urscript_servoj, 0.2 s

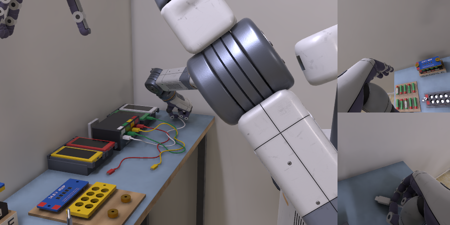R joints -44 114 -11 37 105 -77 129, 274 -904 807, 9 -33 -94, -96 -26 0, 0, tips 17 38 105, 19 54 107, 7 44 67, -10 41 60, -22 40 54. L joints 143 -13 -85 21 94 -105 35, 529 -50 1259, 0 0 -100, -100 0 0, 96, tips 15 12 123, 21 -106 124, 4 -106 125, -13 -107 122, -28 -104 102. Torso joints 466. Base. Camera 364 593 1337, -3 -95 -32, -100 4 0
servoj([-0.7609, 1.9832, -0.1976, 0.6441, 1.8336, -1.3405, 2.2456]) # right
rq_move(255) # right
set_thumb([0.017, 0.038, 0.105]) # right
set_index([0.019, 0.054, 0.107]) # right
set_middle([0.007, 0.044, 0.067]) # right
set_ring([-0.010, 0.041, 0.060]) # right
set_little([-0.022, 0.040, 0.054]) # right
servoj([2.4967, -0.2342, -1.4826, 0.3582, 1.6478, -1.8336, 0.6156]) # left
rq_move(0) # left
set_thumb([0.015, 0.012, 0.123]) # left
set_index([0.021, -0.106, 0.124]) # left
set_middle([0.004, -0.106, 0.125]) # left
set_ring([-0.013, -0.107, 0.122]) # left
set_little([-0.028, -0.104, 0.102]) # left
set_torso([0.466])
set_base([0.000, 0.000, 0.0000])

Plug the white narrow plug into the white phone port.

servoj([-0.5395, 2.0050, -0.3452, 0.7806, 1.7716, -1.3148, 2.2246]) # right
set_thumb([0.017, 0.040, 0.105]) # right
set_index([0.019, 0.052, 0.107]) # right
set_middle([0.007, 0.044, 0.066]) # right
set_ring([-0.010, 0.042, 0.059]) # right
set_little([-0.022, 0.040, 0.053]) # right
servoj([2.4952, -0.2263, -1.4817, 0.3754, 1.6487, -1.8324, 0.6250]) # left
set_torso([0.467])
set_base([0.000, 0.000, 0.0005])
